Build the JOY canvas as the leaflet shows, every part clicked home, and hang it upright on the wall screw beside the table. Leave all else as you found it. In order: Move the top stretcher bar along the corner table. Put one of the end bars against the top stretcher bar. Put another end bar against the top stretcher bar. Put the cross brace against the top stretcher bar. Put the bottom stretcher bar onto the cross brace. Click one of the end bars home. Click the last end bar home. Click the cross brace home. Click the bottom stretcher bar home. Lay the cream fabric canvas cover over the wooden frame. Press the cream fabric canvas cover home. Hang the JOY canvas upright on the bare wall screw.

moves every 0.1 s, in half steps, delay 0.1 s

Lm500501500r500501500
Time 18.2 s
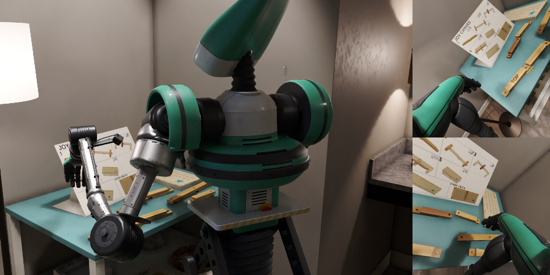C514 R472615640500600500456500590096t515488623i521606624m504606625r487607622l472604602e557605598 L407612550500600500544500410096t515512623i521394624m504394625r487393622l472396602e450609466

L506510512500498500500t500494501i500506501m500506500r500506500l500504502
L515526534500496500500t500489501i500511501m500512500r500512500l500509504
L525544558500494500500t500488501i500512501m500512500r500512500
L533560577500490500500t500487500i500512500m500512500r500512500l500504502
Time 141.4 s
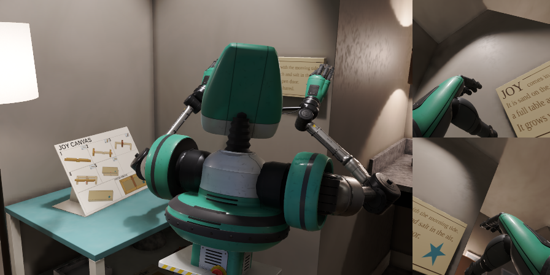C514 R601536630553498585503400496091t515493624i521597627m504601626r487601622l472600605e626608537 L520536697572498570506600496093t515507624i521399626m504399625r487399622l472399604e444611611

R461502455e498502502 L463502453
R478500474 L478500472
hold
hold
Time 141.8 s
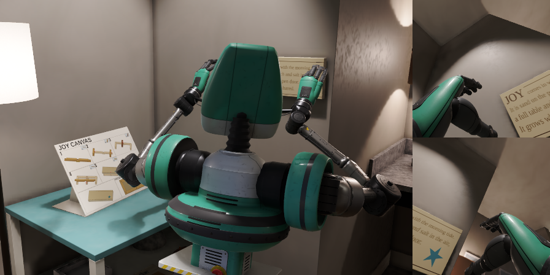C514 R594536621553498585503400496091t515493624i521597627m504601626r487601622l472600605e626608537 L513536687572498570506600496093t515507624i521399626m504399625r487399622l472399604e434614605

hold
hold
hold
hold
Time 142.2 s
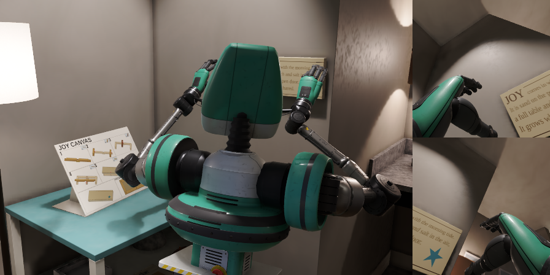C514 R593536620553499585503400496091t515493624i521597627m504601626r487601622l472600605e626608537 L512537687572498569506600496093t515507624i521399626m504399625r487399622l472399604e434613605

hold
hold
hold
hold
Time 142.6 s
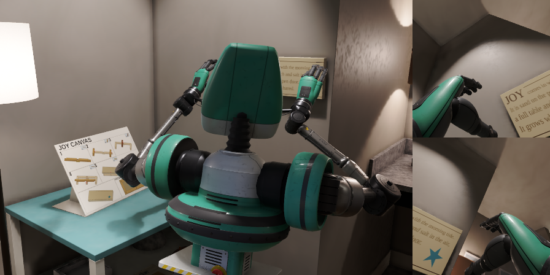C514 R593536620553499585503400496091t515493624i521597627m504601626r487601622l472600605e626608537 L512537687572498569506600496093t515507624i521399626m504399625r487399622l472399604e434613605

hold
hold
hold
hold
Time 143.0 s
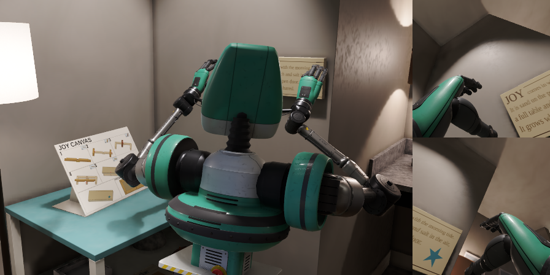C514 R593536620553499585503400496091t515493624i521597627m504601626r487601622l472600605e626608537 L512537687572498569506600496093t515507624i521399626m504399625r487399622l472399604e434613605

done
